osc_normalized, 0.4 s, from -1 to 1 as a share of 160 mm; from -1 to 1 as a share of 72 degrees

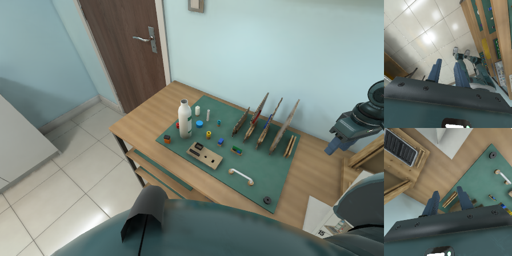R 302 -513 212, -3 -4 -100, -6 100 -4, 43. L 308 350 415, 0 0 -100, 0 -100 0, 31. Base. Head -12 48. Camera 106 -16 633, 65 -14 -74, -21 -98 0

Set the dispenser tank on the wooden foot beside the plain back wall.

[0.291, 0.396, 0.030, -0.013, 0.013, 0.229, 0.22, 0.000, 0.000, 0.000, 0.000, 0.000, 0.000, 0.44, 0.000, 0.000, 0.000, 0.000, 0.000]
